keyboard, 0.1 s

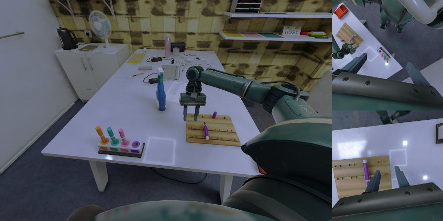R 117 436 446, -3 95 -30, -100 -4 -2, 40. L -101 -58 155, 0 100 0, -87 0 -50, 110. Base. Head -30 41. Camera 555, 0 65 76, 100 0 0

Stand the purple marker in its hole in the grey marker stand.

R> d21 f3 w8 k3 e1
